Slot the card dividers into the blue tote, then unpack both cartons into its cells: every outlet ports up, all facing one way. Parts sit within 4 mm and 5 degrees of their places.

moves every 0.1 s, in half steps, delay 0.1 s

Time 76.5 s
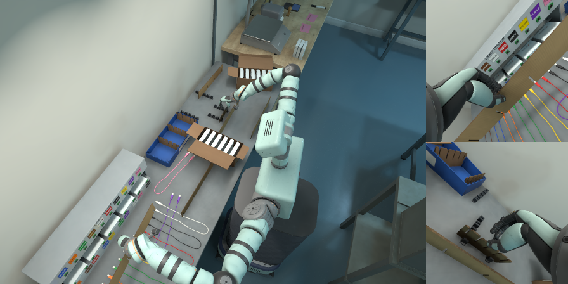C555 R531816541496600502413495550013t512527605i520552605m505552605e611728523 L431777322500600500592500460000t513467604i520455605m506456605e519742282

hold
Lt501492497i500503499m499505497
hold
R505502497
R507510496501498502500
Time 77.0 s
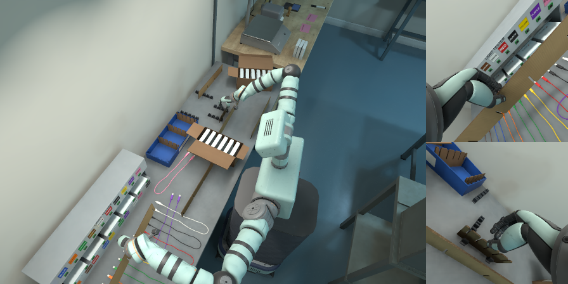C555 R530816541496600502413495550013t512527605i520552605m505552605e611728523 L431777322500600500592500460000t513467604i520455605m506456605e519742282

R507518496
R505524497500500500500
R502524499
R502520499
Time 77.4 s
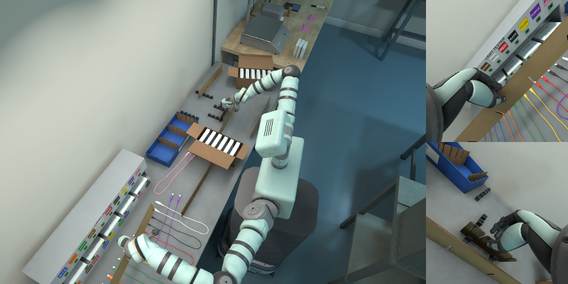C555 R531819540495600502413494549013t512527605i520552605m505552605e611731525 L431777322500600500592500460000t513467604i521455605m505456605e519742282

R504512501
hold
R502498499
Rt500504499i500499500m500498500
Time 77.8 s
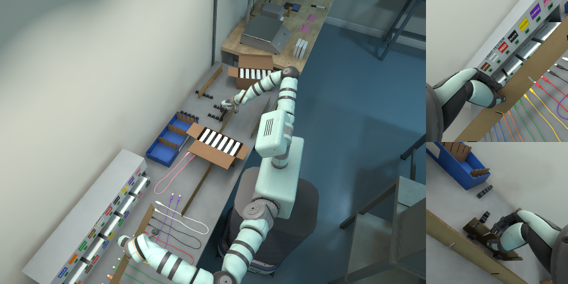C555 R531823540495600502413495549013t512527605i520552605m505552605e611734526 L431777322500600500592500460000t513467604i521455605m505456605e519742282

Rt500506499i500496500m500495500
Rt500506500
Ri500496500m500495500
Rt500503500i500496500m500495500
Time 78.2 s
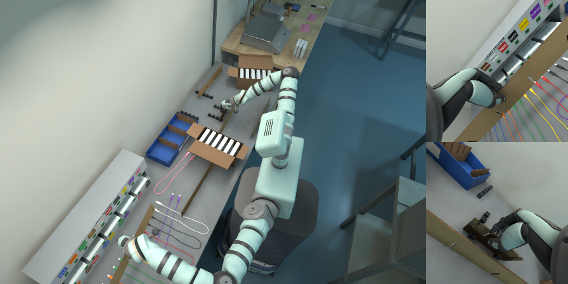C555 R531823540495600502413495549007t512530604i520550605m505549605e611734526 L431777322500600500592500460000t513467604i521455605m505456605e519742282

Rt500505500i500496500m500499500
Rt501500500i500496501m500501500
Ri500496500
Rt501504499i499499499m500496499
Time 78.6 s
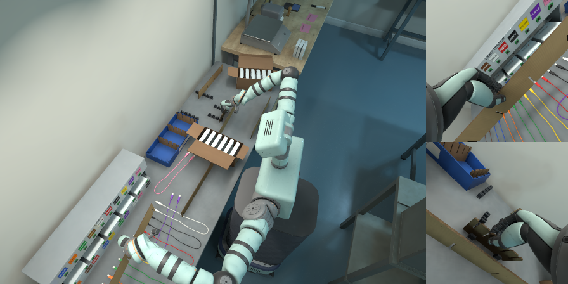C555 R531823540495600502413495549001t512533605i520546606m506547606e611734526 L431777322500600500592500460000t513467604i521455605m505456605e519742282

Rt501509497i499498498m500494498
Rt501511497i499497498
Rm499495498
Rt500509497
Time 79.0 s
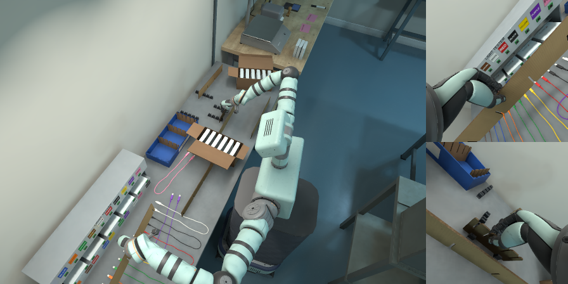C555 R531823540495600502413495549000t513534605i520545605m506546606e611734526 L431777322500600500592500460000t513467604i521455605m505456605e519742282

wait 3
R502496501
R502484501
R502470499
R502454499
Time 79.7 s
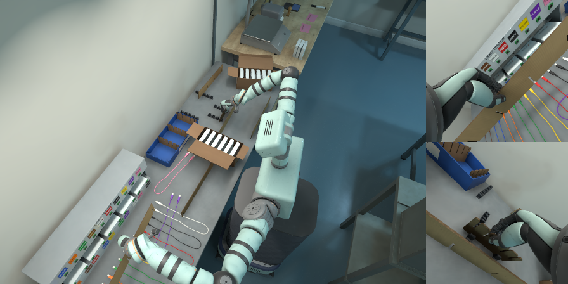C555 R531823540495600502413495549000t512534605i520545605m505546606e611733526 L431777322500600500592500460000t513467604i521455605m505456605e519742282

R502440499
R499434496502500501500
R494434490503504503500
R480444482509510505500
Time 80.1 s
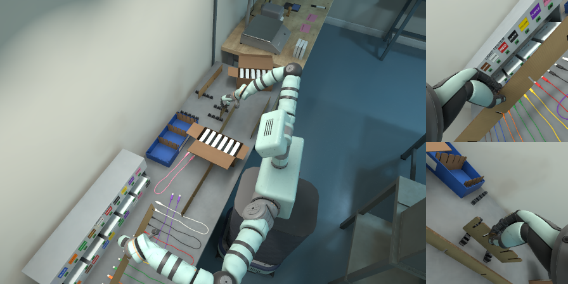C555 R531812540495600503413494549000t512534605i520546605m505546606e612723520 L431777322500600500592500460000t513467604i521455605m505456605e519742282

R463454469514514508500
R448458457520516512500
R438454448522516512500
R438452439519508514500
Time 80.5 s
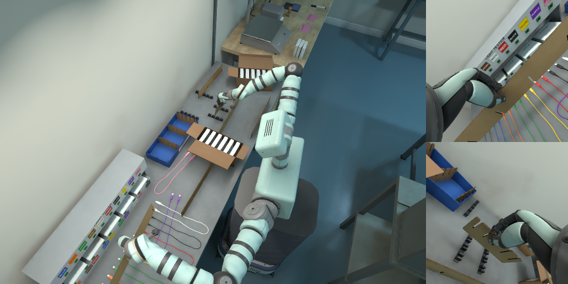C555 R523800534490599514419484556000t512534605i520546605m505546606e611724521 L431777321500600500592500460000t513467604i521455605m505456605e519742282

R441454434515496514500
R446456427510484515500
R447456421506472514500
R450458418503466513500
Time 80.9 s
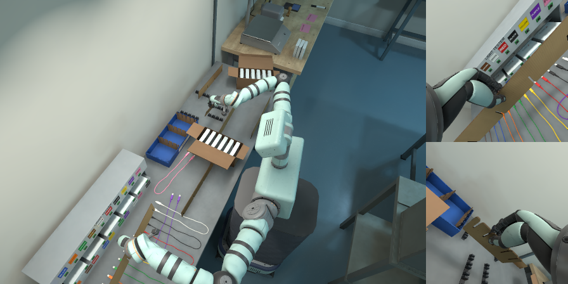C555 R509790520480595524421470553000t512534605i520546605m505546606e603753533 L431777322500600500592500460000t513467604i521455605m505456605e519742282

R452460418503466511500
R452460418503464511500
R451460420501464513500
R451460420501464513500 Lt500491497m500504498
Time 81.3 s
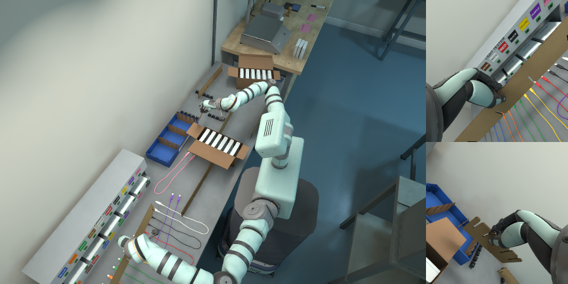C555 R498781502466592520413461530000t512534605i520546605m505546606e589763534 L431777321500600500592500460000t513467604i521455605m505456605e519742282

R453462421501464511500
R452468427502464509500
R450478432500464506500
R451494445502464501500
